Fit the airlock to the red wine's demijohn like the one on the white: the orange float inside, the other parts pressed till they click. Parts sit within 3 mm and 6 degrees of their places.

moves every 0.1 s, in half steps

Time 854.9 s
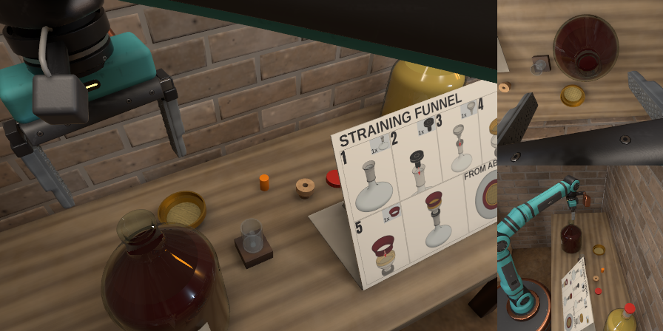C544 R463562311500600500416500446110

R503498499
E510508
E532528
E557549
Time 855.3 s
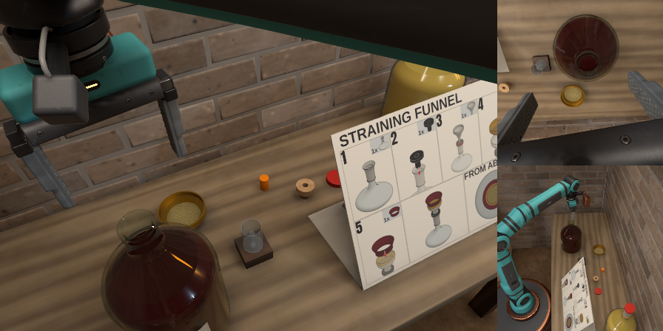C544 R463562311500600500416500446110

E568559
E556548
hold
hold
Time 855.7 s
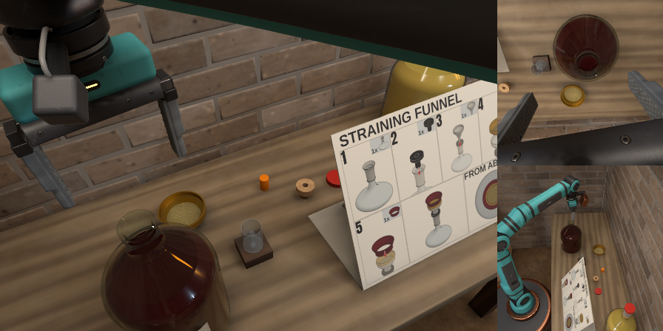C544 R463562311500600500416500446110

hold
hold
hold
hold
R504498500500500500460
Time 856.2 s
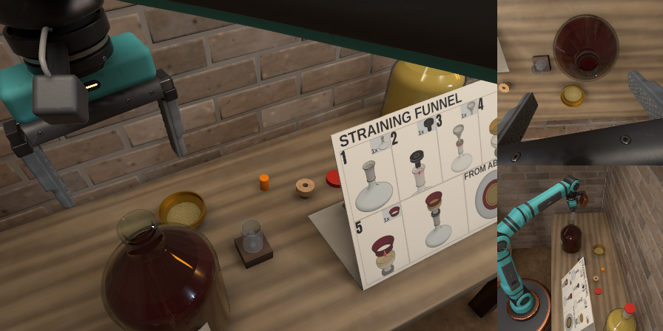C544 R463562311500600500416500446108

R512508510500500500460
R525522524500500500469
R543540544
R556556560
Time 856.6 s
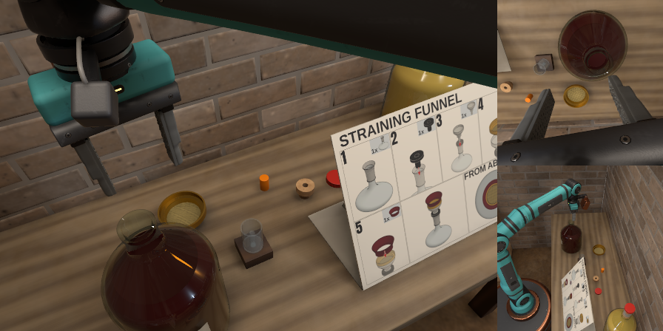C544 R467566316500600500416500446066

R567568572497504498500
R573576578492508495500
R576582582487510491500
R575584584485512490500
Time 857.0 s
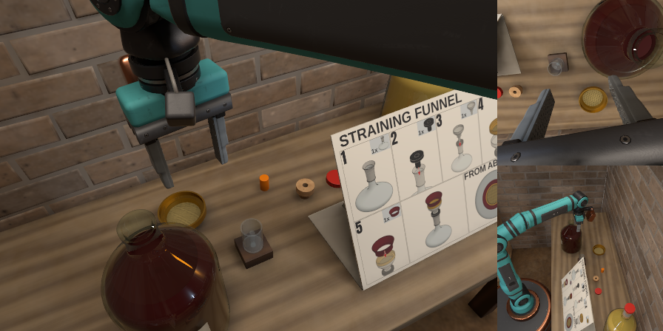C544 R478579328503600494414500449066

R573584584483512490500
R570584582483514490500
R572586581481514489500
R570588581481514490500
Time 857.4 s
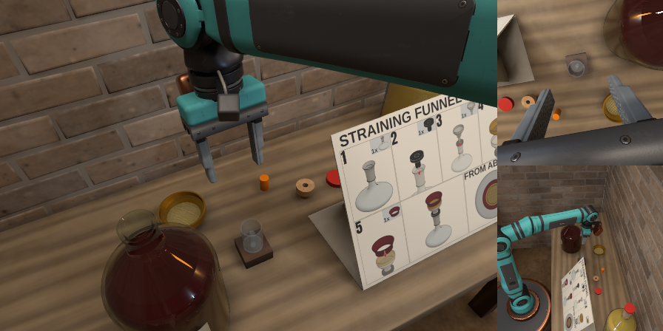C544 R490593342508598483410499456066

R572588579480514490500
R573586579480514490500
R574586580482514492500
R573586579482512492500
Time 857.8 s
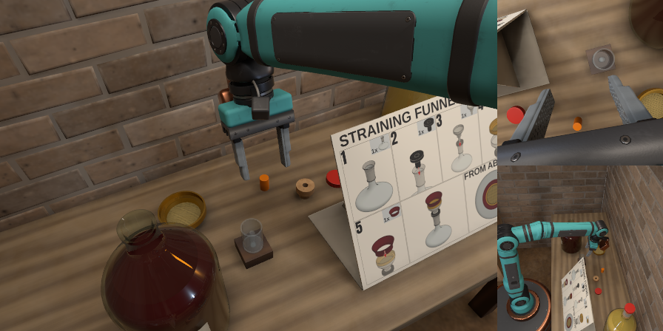C544 R501608355510595471407499463066

R573586580486510492500
R573590577488508493500
R572592576
R569594573
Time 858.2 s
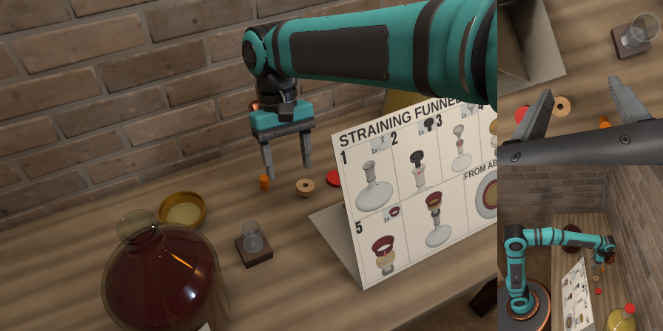C544 R513623368512593464405500468066

R561592568
R553588556
R537574540
R523556525
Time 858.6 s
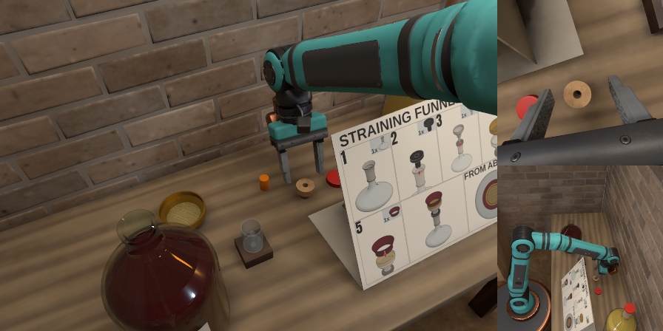C544 R521637377512592464405500468066

R511534510
hold
hold
hold
R500498500
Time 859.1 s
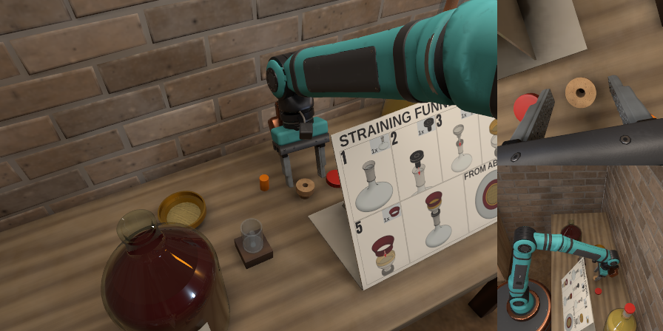C544 R522640378512593464405500468066

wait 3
R501496498
hold
hold
R502508501
R504520501
R504532501
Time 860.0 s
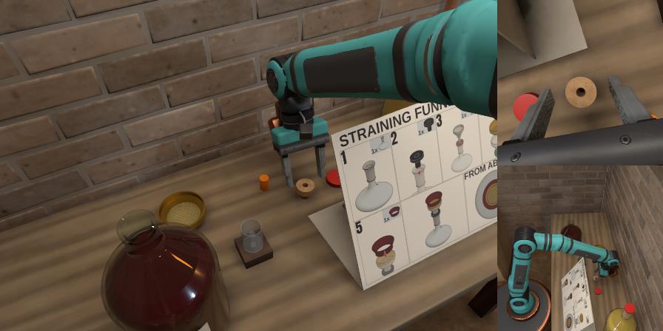C544 R522641379512593465405500468066

R502534501
R500530500
R500522500
R501512498
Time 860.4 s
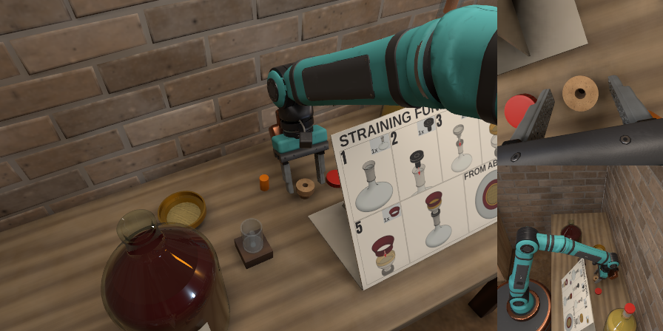C544 R522647379512593464405500468066

hold
hold
hold
R501498498500500500460
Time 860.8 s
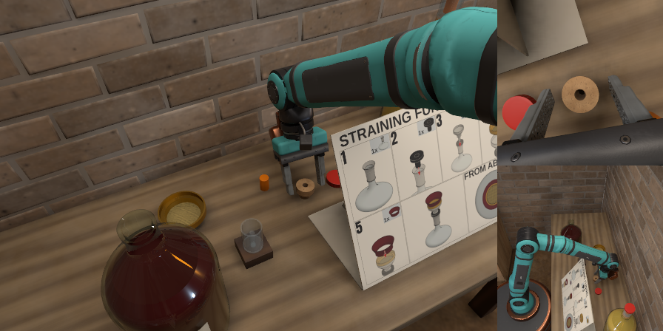C544 R522647379512593464405500468066

R501498498500500500460
R501498498500500500460
R501498498500500500460
R501494498
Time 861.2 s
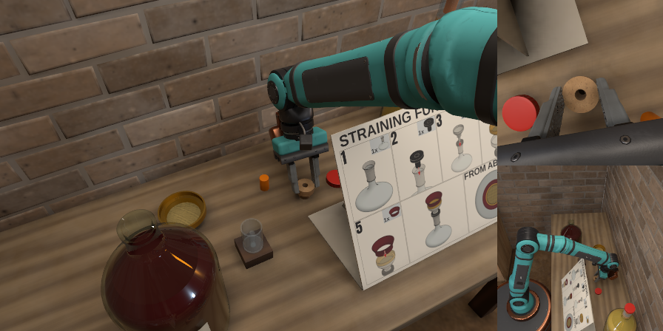C544 R522647379512593464405500468039

R501476498
R498454495
R487426483500502500500
R474404470500504500500
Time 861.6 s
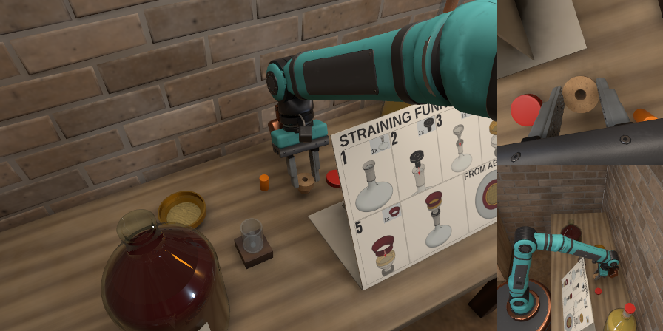C544 R521640378512593464405500468039

R459390452500504500500
R449386439500506500500
R441386428
R436388425499506502500
